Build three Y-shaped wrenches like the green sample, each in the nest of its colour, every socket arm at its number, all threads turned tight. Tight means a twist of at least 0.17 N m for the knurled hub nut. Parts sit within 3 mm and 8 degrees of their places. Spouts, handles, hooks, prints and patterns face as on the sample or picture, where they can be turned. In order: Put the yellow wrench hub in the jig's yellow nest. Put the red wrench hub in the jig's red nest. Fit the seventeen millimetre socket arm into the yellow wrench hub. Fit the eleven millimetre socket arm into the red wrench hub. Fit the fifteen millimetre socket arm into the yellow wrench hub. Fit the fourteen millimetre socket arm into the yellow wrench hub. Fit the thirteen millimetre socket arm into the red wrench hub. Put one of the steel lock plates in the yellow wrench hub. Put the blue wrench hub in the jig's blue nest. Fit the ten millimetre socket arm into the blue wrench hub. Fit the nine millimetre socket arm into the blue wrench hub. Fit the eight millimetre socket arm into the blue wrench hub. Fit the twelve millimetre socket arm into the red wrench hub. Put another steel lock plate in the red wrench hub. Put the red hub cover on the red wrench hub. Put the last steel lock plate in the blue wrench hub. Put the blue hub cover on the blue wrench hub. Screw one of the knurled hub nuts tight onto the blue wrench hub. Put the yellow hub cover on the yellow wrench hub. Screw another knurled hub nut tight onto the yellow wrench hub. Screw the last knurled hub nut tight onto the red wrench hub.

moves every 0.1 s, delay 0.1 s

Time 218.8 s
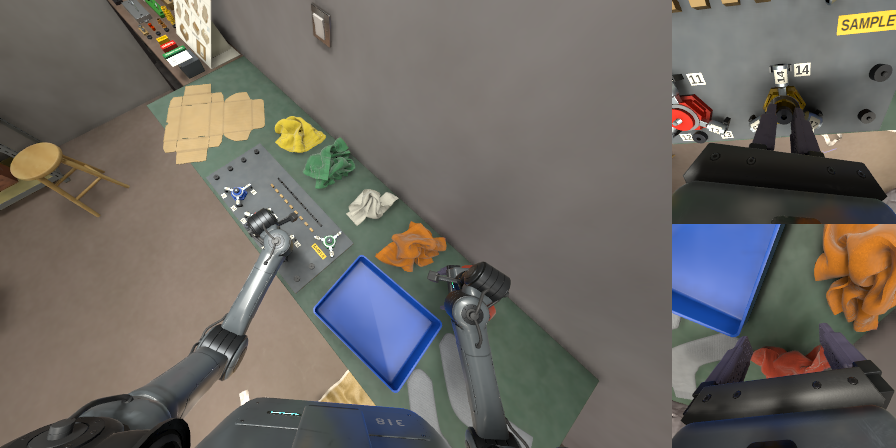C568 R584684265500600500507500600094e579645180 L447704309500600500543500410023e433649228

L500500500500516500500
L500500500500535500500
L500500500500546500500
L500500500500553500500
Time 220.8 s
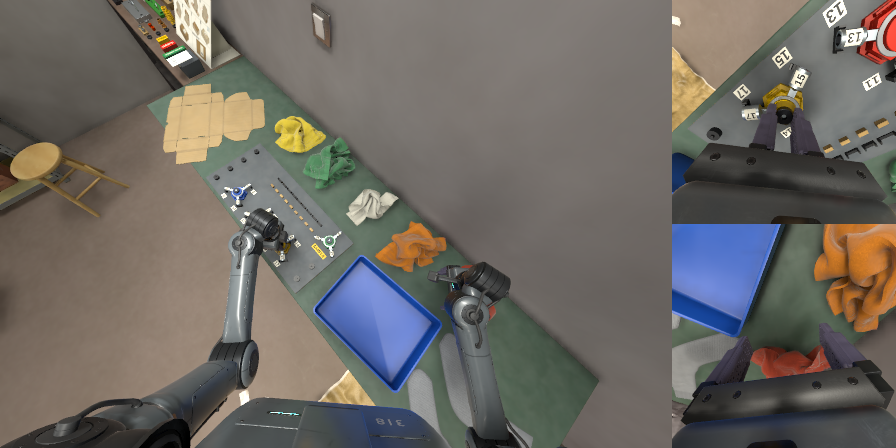C568 R584684265500600500507500600094e579645180 L447705309500600500523500597023e440650222

L500500501500556500500
L500500501500556500500
L500500501500556500500
L500500500500556500500
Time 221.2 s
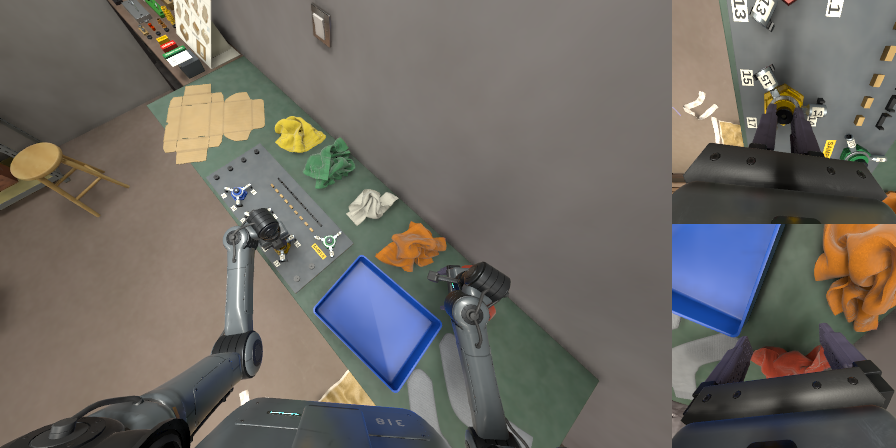C568 R584684265500600500507500600094e579645180 L447705309500600500589500545023e442649226

L500500500500556500500e503499505
L500500500500554500500e502499502
L500500500500545500500e501499502
L500500501499534500510
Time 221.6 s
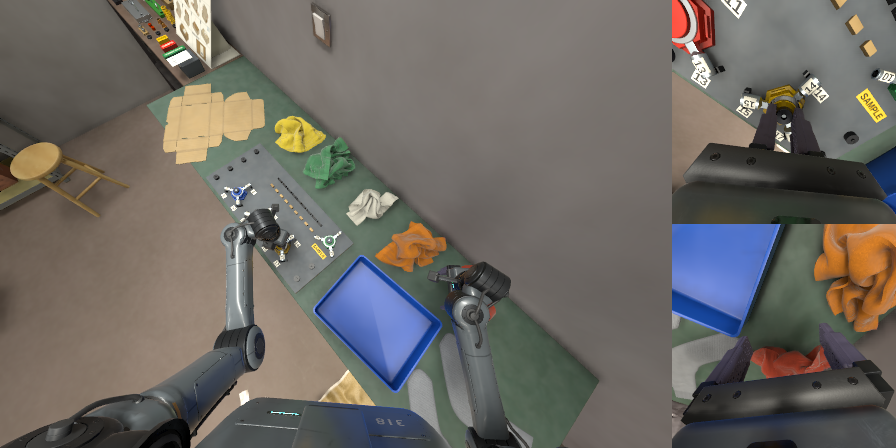C568 R584683265500600500507500600094e579645180 L447705309500600500593500464023e444648229

L500500500500519500508
hold
L500500500
hold
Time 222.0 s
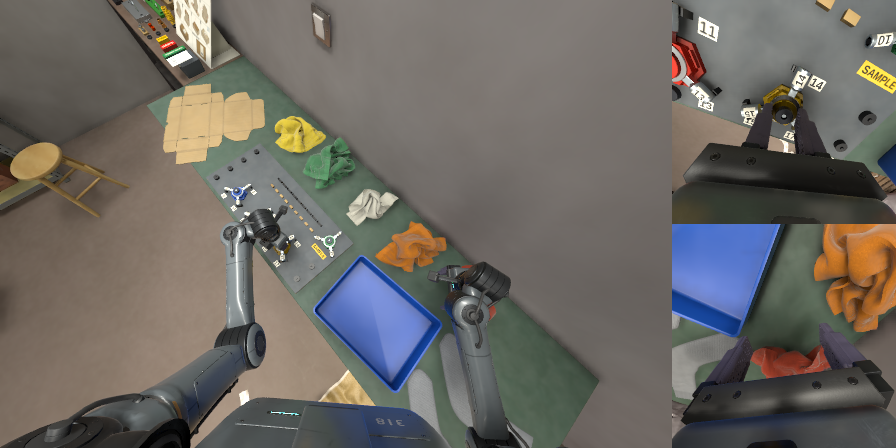C568 R584683265500600500507500600094e579645180 L447705309500600500582500443031e444648230

hold
hold
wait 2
L500500500499483500500
L500500500500465500500
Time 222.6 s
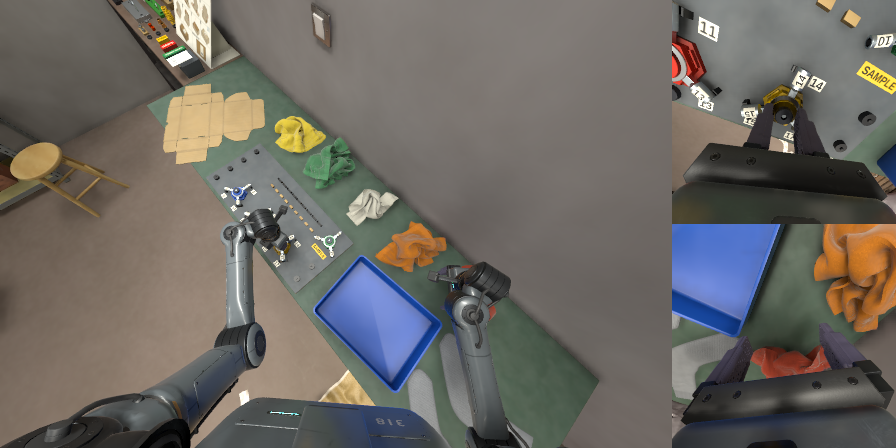C568 R584683265500600500507500600094e579645180 L447705309500600500588500452031e444648230

L500500500500453500500
L499500500500446500500
L500500500500444500500
L500500500501443500500
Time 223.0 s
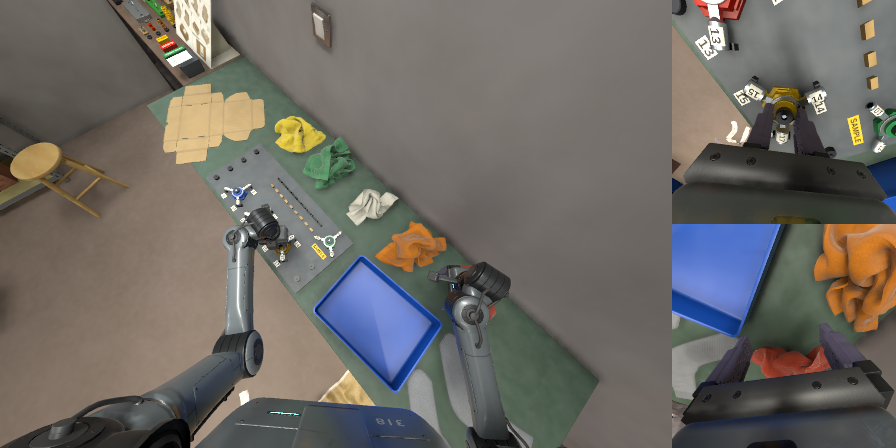C568 R584683265500600500507500600094e579645180 L447705309500600499598500519031e443649226

L501500500501443500500
L500500500500444500500
L500500500500444500500
L500500500500443500500
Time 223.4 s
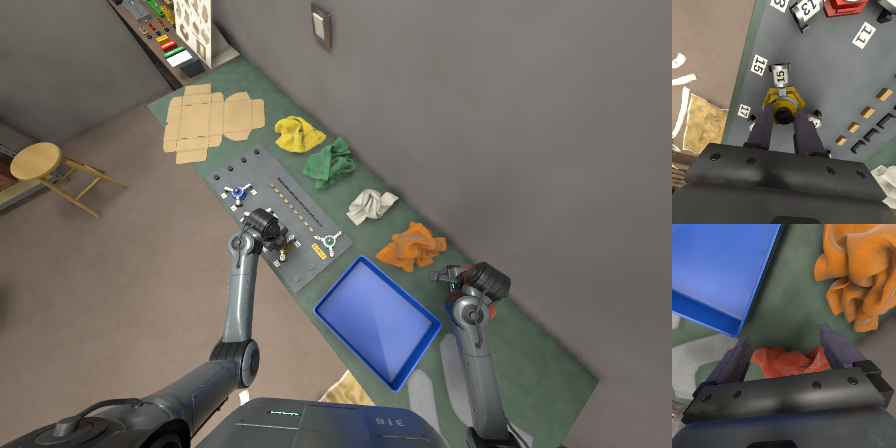C568 R584683265500600500507500600094e579645180 L447705309500600500549500587031e441650222

L500500500500443500500
L500500500500443500500
L500500500500443500500
L500500500500444500500
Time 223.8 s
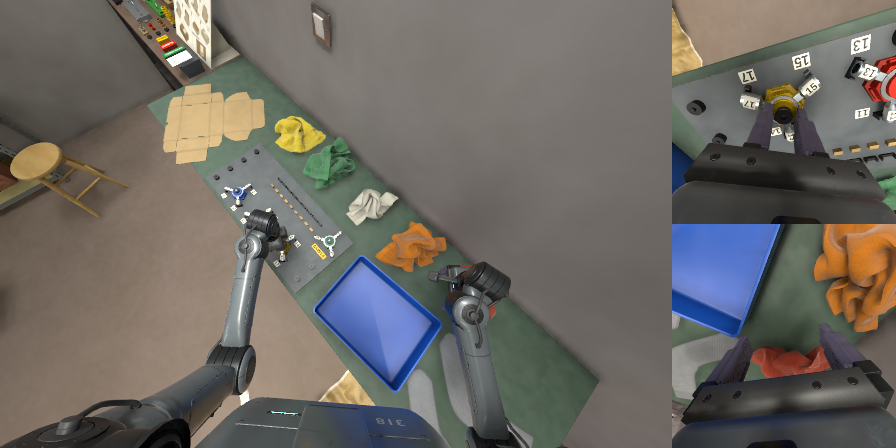C568 R584683265500600500507500600094e579645180 L447705309500600500463500593031e439650219

L500500500500444500500
L500500500500443500500
L500500500500443500500
L500500500499443500500
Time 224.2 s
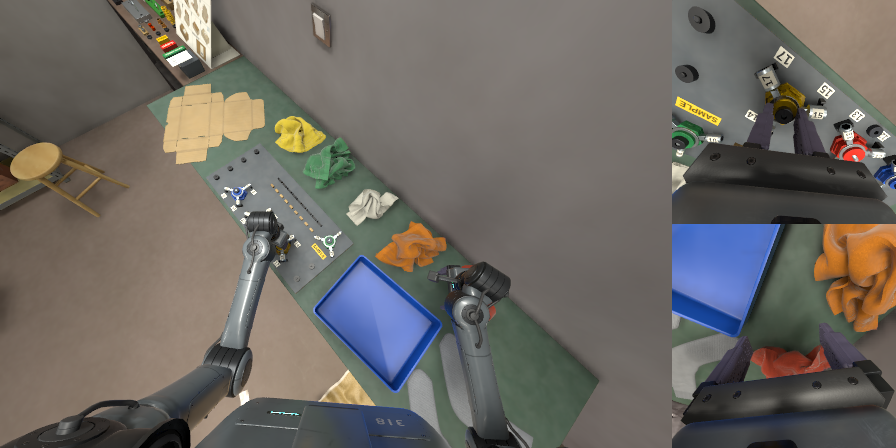C568 R584683265500600500507500600094e579645180 L447705309500600500402500520031e436650219

L500500500499443500500
L500500501500444500500
L500500500500444500500e495498512
L500500500500443500500
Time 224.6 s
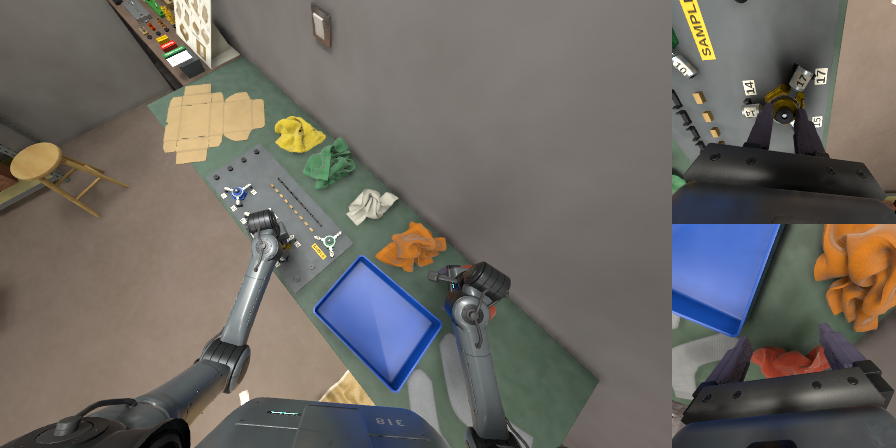C568 R584683265500600500507500600094e579645180 L447705309500600500416500447031e435650221

L500499501500443501500
L500500500499443500500
L500500500500443500500
L500500500500444500500
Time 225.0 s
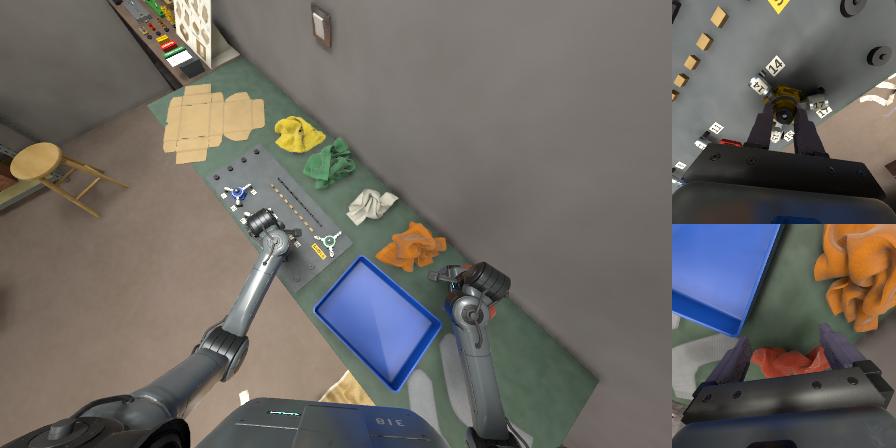C568 R584683265500600500507500600094e579645180 L447705309500600500488500401031e433649228

L499500500500444500500e499499504
L499500500500443500500e500500499
L500500499500443500500e500500499
L501500500500443500500e500500500
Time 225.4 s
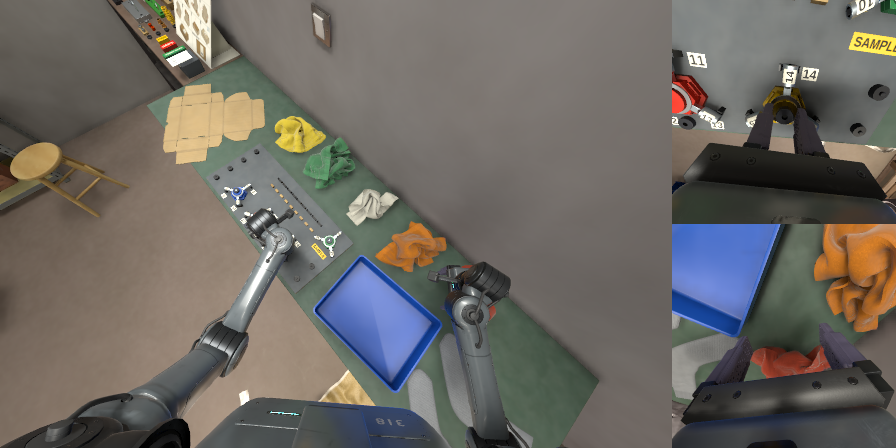C568 R584683265500600500507500600094e579645180 L447705309500600500569500427031e433648230

L500500500500443500500e500500501
L500500500500445500500e500500501
L500500500500454500500e500500501
L500500500500466500469
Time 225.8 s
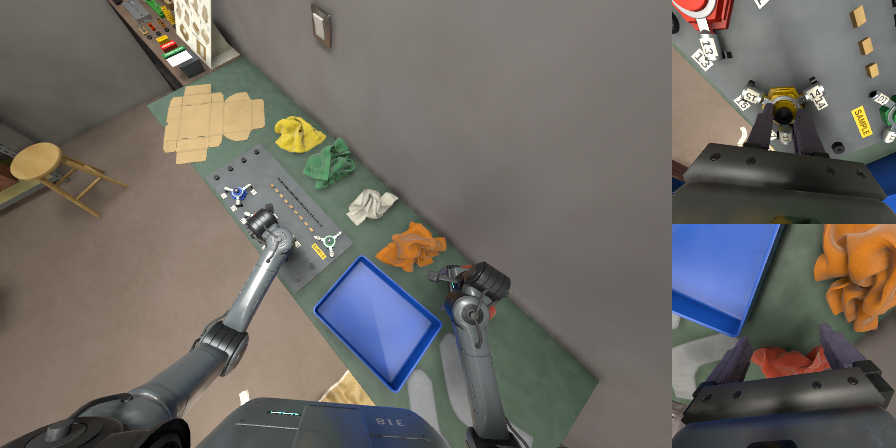C568 R584684265500600500507500600094e579645180 L447705309500600500600500503031e433648230

L500500500500481500500
hold
hold
L500500500
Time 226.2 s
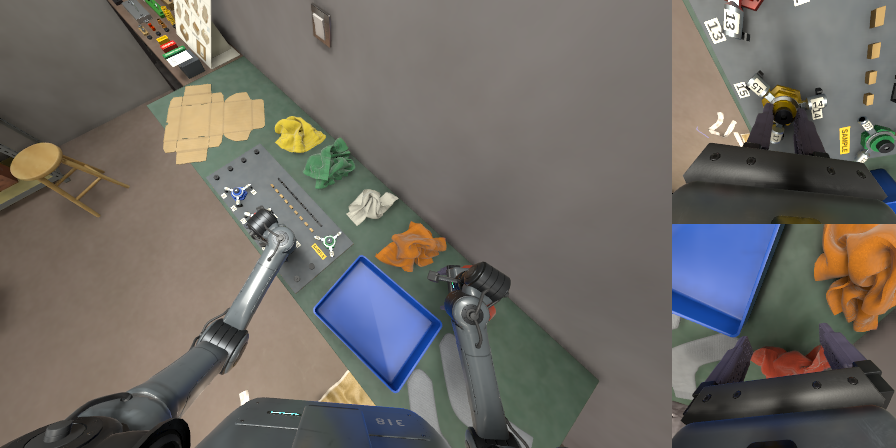C568 R584684265500600500507500600094e579645180 L447705309500600500596500527031e433648231

hold
hold
hold
L500500500500517500500
L500500500500535500500
